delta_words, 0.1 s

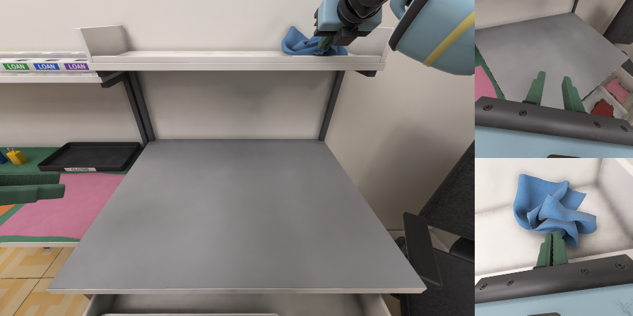R 217 54 560, 0 54 84, 100 0 0, 2. L -284 208 217, 61 51 61, 71 -1 -70, 30. Base. Head 0 36. Camera 540, 0 59 81, 100 0 0

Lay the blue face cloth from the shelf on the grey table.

R up 23 near 2 tipaway 1 ccw 1 close 2 L right 0 B500500500 E500501
